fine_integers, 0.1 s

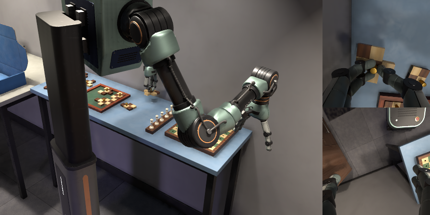R 435 -370 235, 0 0 -100, 0 100 0, 126, tips 0 -75 146, 12 74 147, -12 74 147. L 504 412 81, 0 1 -100, -92 -39 -1, 1, tips 0 9 146, 12 -9 147, -12 -9 147. Base. Camera -429 -992 919, 51 70 -49, 82 -57 3
43545,-37035,23509,-1,-31391,2,12610,0,-7489,14558,1151,7363,14674,-1151,7363,14674,50383,41159,8072,-26147,17300,2,130,0,910,14551,1152,-925,14679,-1152,-936,14723,0,0,0

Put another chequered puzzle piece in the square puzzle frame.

43533,-37038,23514,0,-31405,2,12610,0,-7487,14560,1151,7360,14675,-1151,7360,14675,49653,41683,8171,-26209,17341,-64,0,0,479,14415,1152,-670,14602,-1151,-590,14608,-4,-3,-3
